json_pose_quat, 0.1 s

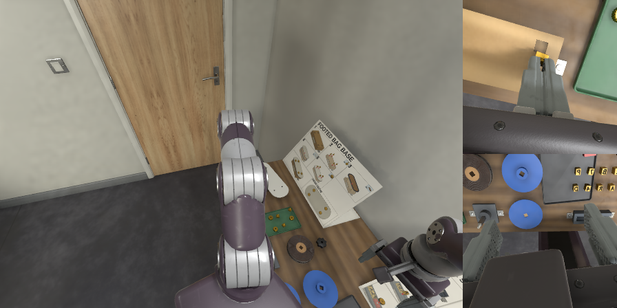R 349 33 341, 0 0 -100, 0 -100 0, 94. L 250 503 76, 29 -2 -96, -8 -100 0, 3. Base. Head 65 46. Camera -24 76 890, 29 62 -72, 90 -43 0
{"right": {"position": [0.349, 0.033, 0.341], "rotation": [0.001, 1.000, 0.000, -0.001], "gripper": 0.094}, "left": {"position": [0.250, 0.503, 0.076], "rotation": [0.004, 0.988, -0.040, 0.147], "gripper": 0.003}, "base": [0.000, 0.000, 0.000], "head": [1.130, 0.807]}

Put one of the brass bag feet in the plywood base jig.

{"right": {"rotation": [0.001, 1.000, 0.000, 0.000]}, "left": {"position": [0.252, 0.502, 0.075], "rotation": [0.004, 0.988, -0.036, 0.147], "gripper": 0.000}}
